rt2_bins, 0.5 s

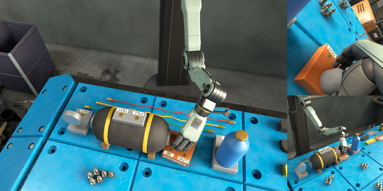R 753 -76 863, -15 -31 -94, 90 -43 0, 75, tips 20 9 149, 27 103 150, 5 103 150, -16 104 145. Base. Camera 1201 -238 1790, -60 -1 -80, 2 100 -3

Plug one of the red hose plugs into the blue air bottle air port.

0 128 128 128 128 128 128 117 128 133 128 128 122 128 128 123 128 128 122 128 128 128 128
